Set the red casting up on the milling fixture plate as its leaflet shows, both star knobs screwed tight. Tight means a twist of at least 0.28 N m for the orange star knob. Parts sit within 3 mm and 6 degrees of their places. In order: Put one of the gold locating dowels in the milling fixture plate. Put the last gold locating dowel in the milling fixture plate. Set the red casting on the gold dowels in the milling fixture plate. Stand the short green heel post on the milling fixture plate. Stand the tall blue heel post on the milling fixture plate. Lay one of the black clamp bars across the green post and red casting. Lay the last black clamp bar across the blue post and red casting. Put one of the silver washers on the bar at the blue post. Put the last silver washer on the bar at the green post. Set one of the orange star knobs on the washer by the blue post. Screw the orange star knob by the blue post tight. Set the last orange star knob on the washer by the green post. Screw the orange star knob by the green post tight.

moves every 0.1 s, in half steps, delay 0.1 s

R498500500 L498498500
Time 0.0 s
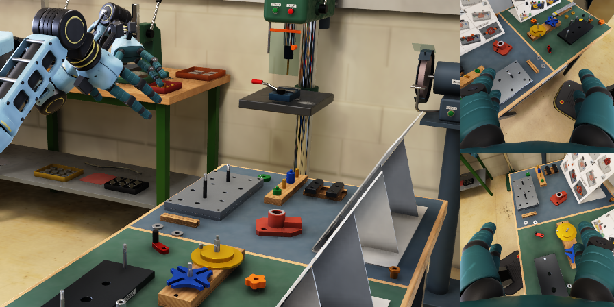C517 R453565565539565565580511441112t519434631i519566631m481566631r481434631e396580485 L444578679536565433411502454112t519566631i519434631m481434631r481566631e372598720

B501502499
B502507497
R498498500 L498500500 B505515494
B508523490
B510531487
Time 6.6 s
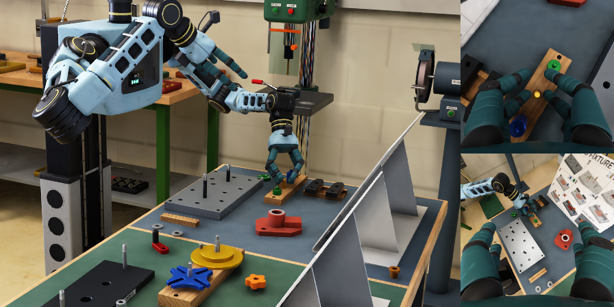C517 R499565640559565547554511417112t519434631i519566631m481566631r481434631e417580585 L544646691507582443401500488015t519516631i519484631m481484631r481516631e499609786

Lt500495500i500506500m500506500r500494500
Lt500495500i500506500m500506500r500497500
Lt500495500i500506500m500501499r500500499
Lt500495500i500505500m500500499
Lt500499499i500503499m500506498r500494498
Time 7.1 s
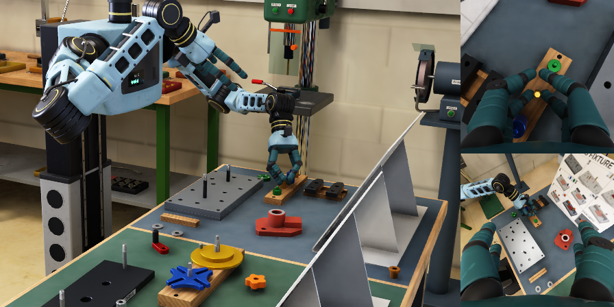C517 R499565640559565547554511417112t519434631i519566631m481566631r481434631e417580585 L544647691507582443401500487001t519509631i519492631m481488632r481513632e499609786

Lt500495497i500510495m500514495r500486495
Lt500489493i500518489m500523489r500477490
Lt500485491i500523485m500528484r500472485
Lt500486492i500522486
hold
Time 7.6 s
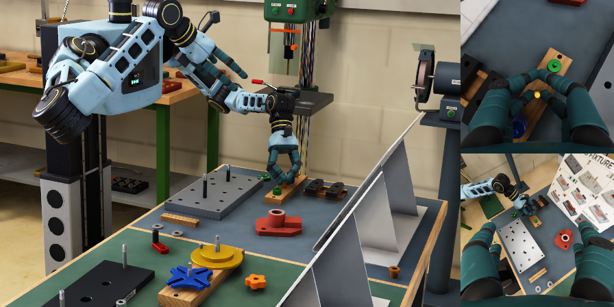C517 R499565640559565547554511417112t519434631i519566631m481566631r481434631e417580585 L544647691507582443401500487000t519506629i519496630m481489631r481511631e499609786

hold
L496498502
hold
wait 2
L498490502
L498482502
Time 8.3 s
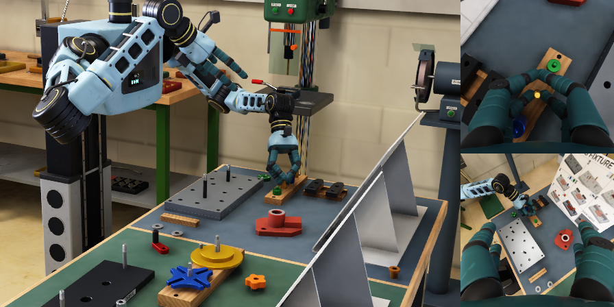C517 R499565640559565547554511417112t519434631i519566631m481566631r481434631e417580585 L544647691507582443401500487000t519506629i519496630m481489631r481511631e499609786

L498472502
L498466502
L498460502e506496496
L496456502500502500500
L486448501500510498500
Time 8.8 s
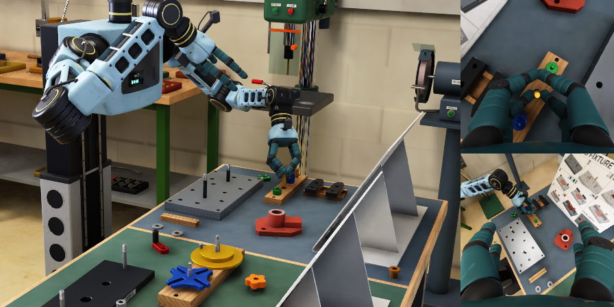C517 R499565640559565547554511417112t519434631i519566631m481566631r481434631e417580585 L544641691508582443401500487000t519506629i519496630m481489631r481511631e500608787

L468440500500522496500
L434436503498536496500
L400438503498546494500
L372454503498554496500
L360472505500558498500
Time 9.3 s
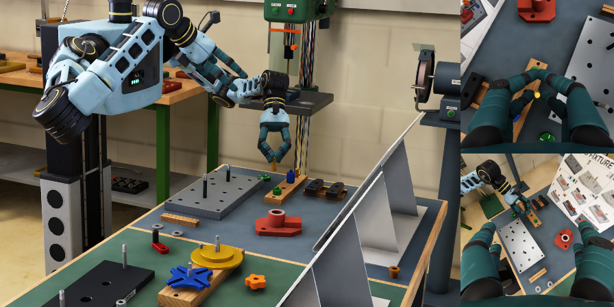C517 R499565640559565547554511417112t519434631i519566631m481566631r481434631e417580585 L534629691499581442400503506000t519506629i519496630m481489631r481511631e501606789

L354494505500562502500e487506511
L354514505500562502500
L358538503502564504500
L368556503504562506500
L392564502504556506500
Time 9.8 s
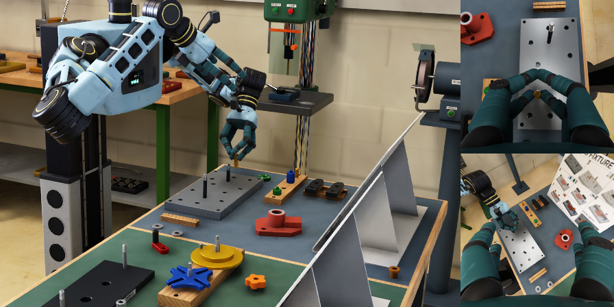C517 R499565640559565547554511417112t519434631i519566631m481566631r481434631e417580585 L506631692477582447411504545000t519506629i519496630m481489631r481511631e499606792

L418558502504544506500
L450540501502528504500
hold
hold
hold
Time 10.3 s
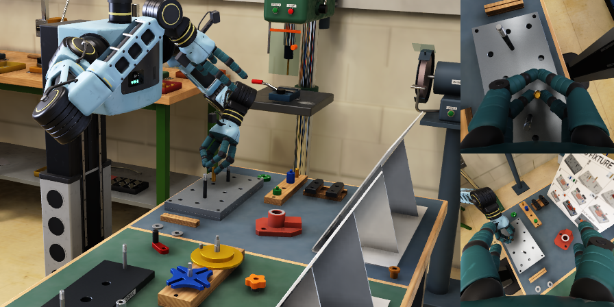C517 R499565640559565547554511417112t519434631i519566631m481566631r481434631e417580585 L492640692463582456424501565000t519506629i519496630m481489631r481511631e497609789

hold
L498500502
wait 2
L498504502504500500500
L498510502
L498518502504500500500
L498524502
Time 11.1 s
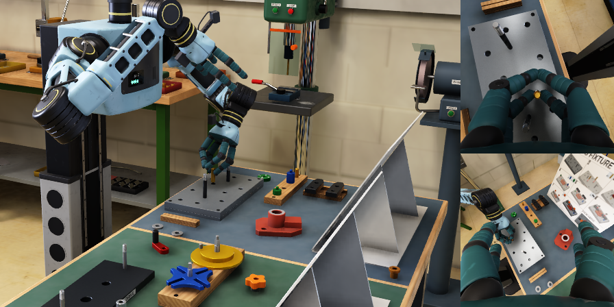C517 R499565640559565547554511417112t519434631i519566631m481566631r481434631e417580585 L492641692463582457424499565000t519506629i519496630m481489631r481511631e497610789

L498526502
L498524502
L498516502
L498508502
hold
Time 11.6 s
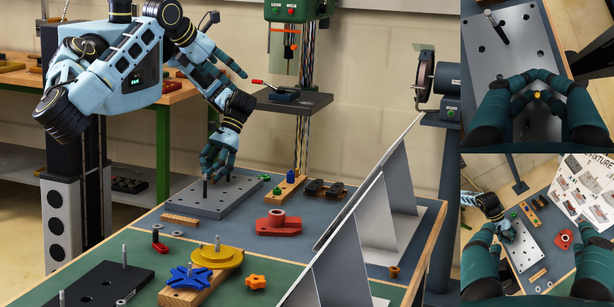C517 R499565640559565547554511417112t519434631i519566631m481566631r481434631e417580585 L492645692462583458424499565000t519506629i519496630m481489631r481511631e496610789

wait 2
Lt500489494i500518488m500525486r500476487
Lt500498498i500506495m500512493r500488493
Lt500509501i500491500m500497499r500502499
Lt500513502i500486502m500492500r500508500
Lm500491500r500509500
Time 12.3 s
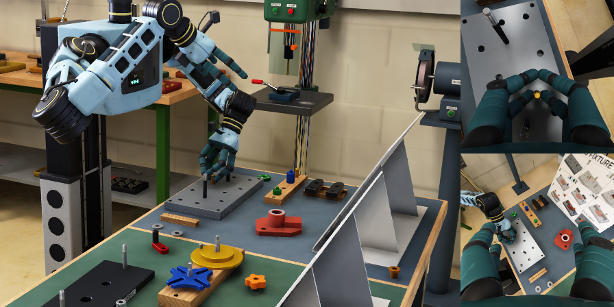C517 R499565640559565547554511417112t519434631i519566631m481566631r481434631e417580585 L492645692462583458424499565001t519510629i519493629m481487631r481512631e496610789

L500500500
L500500500m500497500r500503500
Li500498500
Lm500501500r500499500
hold
L500484502500498498500
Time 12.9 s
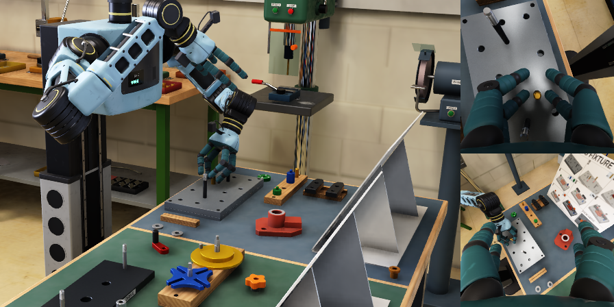C517 R499565640559565547554511417112t519434631i519566631m481566631r481434631e417580585 L492646692462583458424499565022t519519631i519481631m481480631r481519631e496610789

L502456502500494498500
L526436495498482496500e510492499
L565434485492462496500
L603450475488446493500
L630470469486436493500
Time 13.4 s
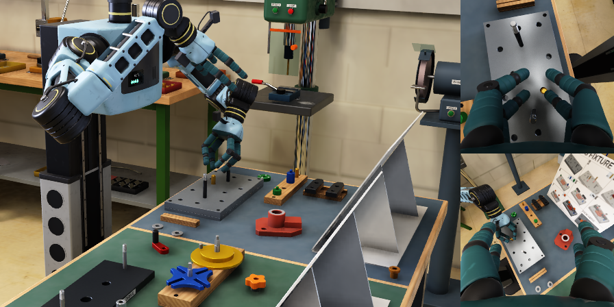C517 R499565640559565547554511417112t519434631i519566631m481566631r481434631e417580585 L498637690469583452417501556022t519519631i519481631m481481631r481519631e497609789

L646484473488434493500
L651494484492434496500
L650496508494434498500
L644500535494434500500e495496516
L633500569494434500500e484490539
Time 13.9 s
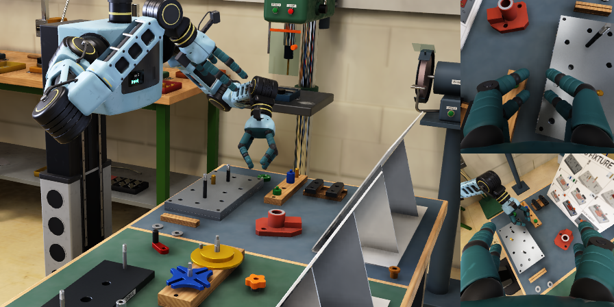C517 R499565640559565547554511417112t519434631i519566631m481566631r481434631e417580585 L527634687495580440401505515022t519519631i519481631m481481631r481519631e499608788

L617500598492436502500e471482561
L602500619492436504500e464472576
L589502631492438504500e458464582
L574510620492442504500
L557524595492452502500
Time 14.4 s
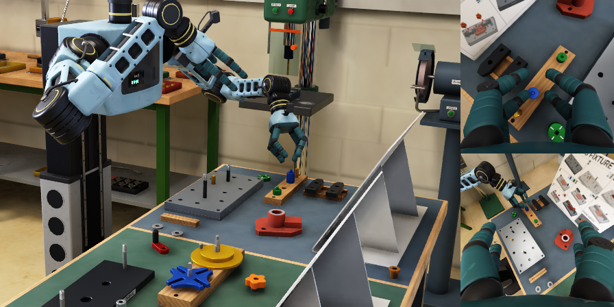C517 R499565640559565547554511417112t519434631i519566631m481566631r481434631e417580585 L549634707520577439404502472022t519519631i519481631m481481631r481519631e494604799

L537528564492466502500
L518522535
hold
hold
hold
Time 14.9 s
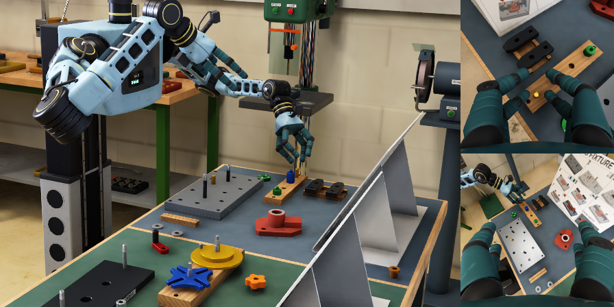C517 R499565640559565547554511417112t519434631i519566631m481566631r481434631e417580585 L556638717530574440411500455022t519519631i519481631m481481631r481519631e488601807

hold
L500512500
L500524500
L500536500
L500540502
L498536502
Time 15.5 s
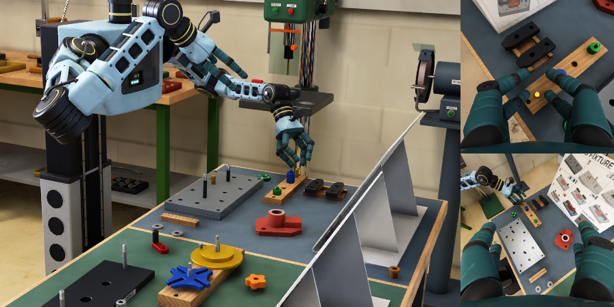C517 R499565640559565547554511417112t519434631i519566631m481566631r481434631e417580585 L556642717530575440411500455022t519519631i519481631m481481631r481519631e488602806

L498528502t500495500i500505500m500505500r500496500
hold
L498508500t500495500i500505500m500505500r500496500
Lt500495500i500505500m500505500r500496500
L498500500500498500500t500495500i500505500m500505500r500496500
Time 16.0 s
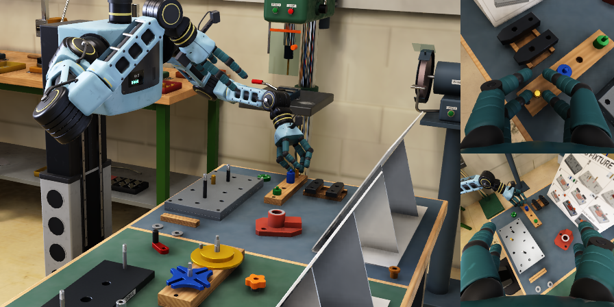C517 R499565640559565547554511417112t519434631i519566631m481566631r481434631e417580585 L556646717530575440411500455012t519514631i519486631m481486631r481515631e487604805

Lt500495500i500505500m500505500r500496500
Lt500495500i500505500m500501500r500501500
L498500502500500498500t500495500i500505500r500501500
Lt500495500i500505500
Lt500497498i500506497m500508497r500492497
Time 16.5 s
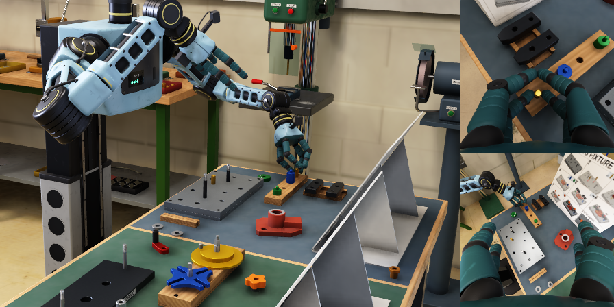C517 R499565640559565547554511417112t519434631i519566631m481566631r481434631e417580585 L556646717531574441411500454000t519507631i519492631m481488632r481515631e487604805

L498498500t500492495i500514492m500517492r500483493
Lt500487491i500522486m500525487r500475488
Lt500486492i500522486m500525486r500474487
Lr500475487
hold
L498490502
L498482502
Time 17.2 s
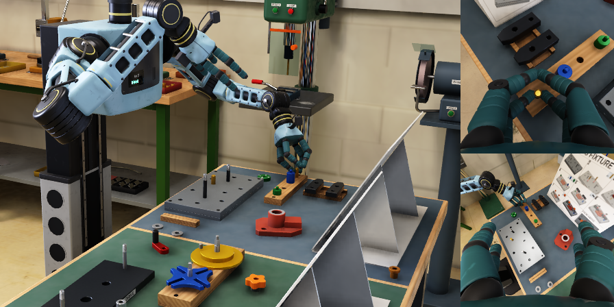C517 R499565640559565547554511417112t519434631i519566631m481566631r481434631e417580585 L556646717531574441411500454000t519505630i519495630m481490631r481512631e487604805

L498472502
L498468500
L498462500
L496456498500502500500
L485446489500508500500
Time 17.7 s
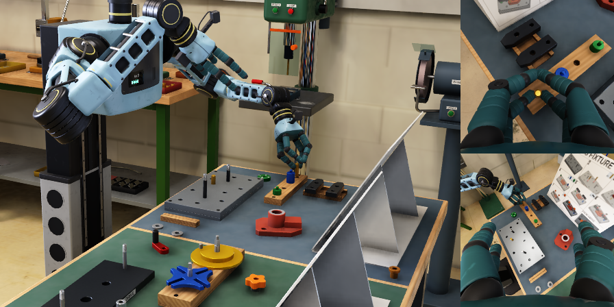C517 R499565640559565547554511417112t519434631i519566631m481566631r481434631e417580585 L556642717531574441411501454000t519505630i519495630m481490631r481512631e487602806

L469440478502518500500e516490497
L440438455502530502500
L413442436500538502500
L392456418500544502500
L382470412498546502500
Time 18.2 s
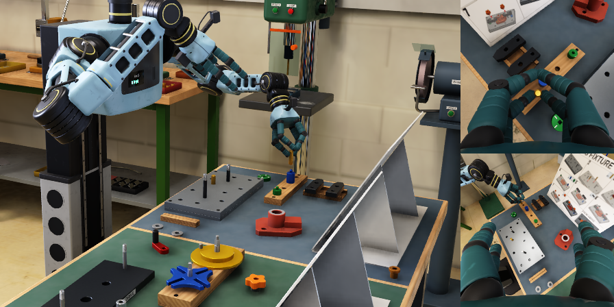C517 R499565640559565547554511417112t519434631i519566631m481566631r481434631e417580585 L549631711523575438406500466000t519505630i519495630m481490631r481512631e490600806

L379484408500548504500
L377494406498548504500
L377508406500548504500e515546433
L377522408498548502500e510550426
L380540410500548500500
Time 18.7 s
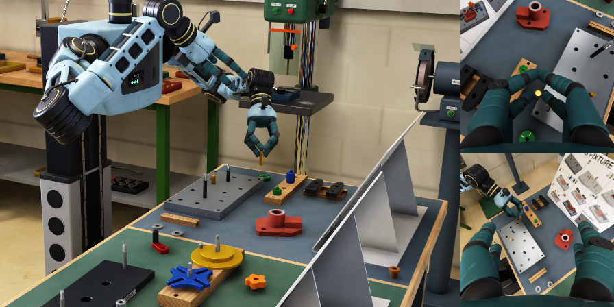C517 R499565640559565547554511417112t519434631i519566631m481566631r481434631e417580585 L525628693502575434400499496000t519505630i519495630m481490631r481512631e495605797

L386554416498546498500
L405558429498540498500
L427552446498530498500
L453536470498518498500
L475520487
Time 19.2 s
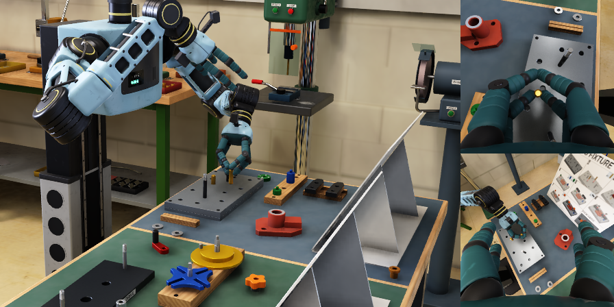C517 R499565640559565547554511417112t519434631i519566631m481566631r481434631e417580585 L505637677483575436403500525000t519505630i519495630m481490631r481512631e495614784

L490508497498504500500
hold
hold
hold
L500504502500500502500
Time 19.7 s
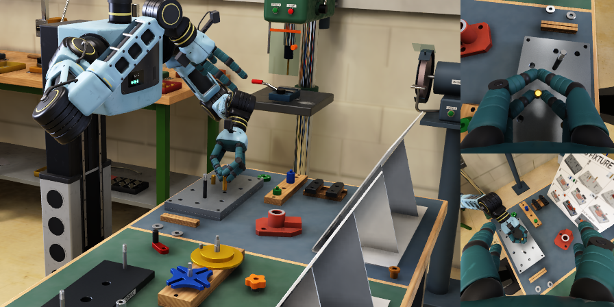C517 R499565640559565547554511417112t519434631i519566631m481566631r481434631e417580585 L502640675481574436404500529000t519505630i519495630m481490631r481512631e494615783

L502510502500500504500
L502516502
L500522502
L500524502
L498524502
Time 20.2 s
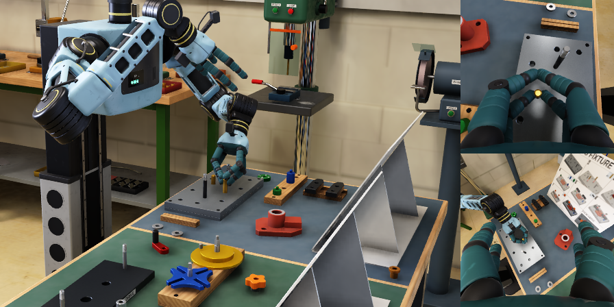C517 R499565640559565547554511417112t519434631i519566631m481566631r481434631e417580585 L502643675479574436404498529000t519505630i519495630m481490631r481512631e494615783

L498516502
L498510502
hold
hold
hold
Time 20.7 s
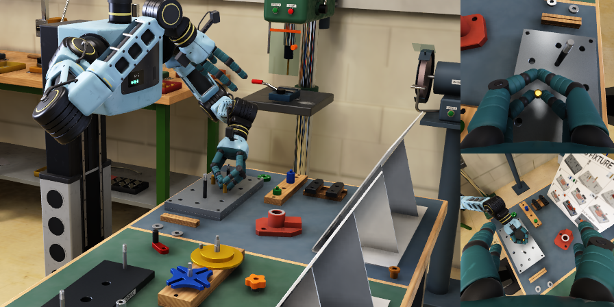C517 R499565640559565547554511417112t519434631i519566631m481566631r481434631e417580585 L502645675480574436404498529000t519505630i519495630m481490631r481512631e493616783

Li500520487
Lt500493496i500513492m500517491r500483492
Lt500505500i500498499m500502498r500496498
Lt500513501i500487501m500492500r500506500
Lt500513502i500486502m500490501r500507501
Lm500490501r500508501
Lm500495501r500504501
Lt500501500
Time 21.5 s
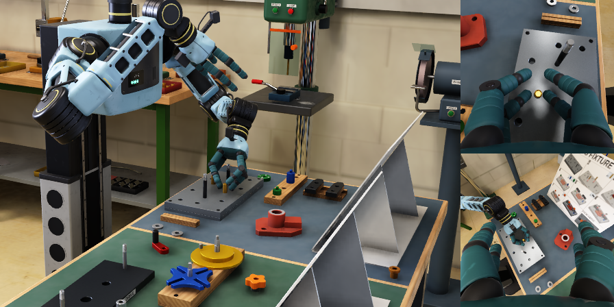C517 R499565640559565547554511417112t519434631i519566631m481566631r481434631e417580585 L502645675480574436404498529019t519518631i519483631m481482631r481518631e493616783

Lm500501500
hold
Re490486495
Re474462491
Re457442486
Re453430488
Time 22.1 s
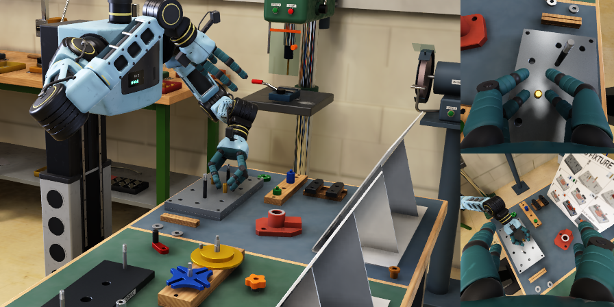C517 R499565640559565547554511417112t519434631i519566631m481566631r481434631e416578584 L502645675480574436404498529022t519519631i519481631m481481631r481520632e493616783

Re452436490
Re460440494
hold
hold
hold
